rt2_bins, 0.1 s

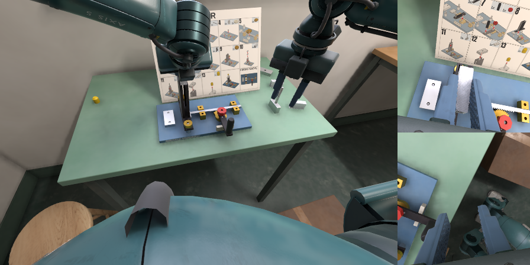R 400 -300 981, 0 0 -100, -79 -62 0, 36. L 530 -61 1010, 71 0 -70, 0 -100 0, 16. Base. Head -12 50. Camera 105 -16 1257, 63 -13 -77, -21 -98 0

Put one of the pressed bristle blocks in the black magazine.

0 128 128 128 128 128 128 171 131 128 128 127 130 128 255 128 128 128 128 128
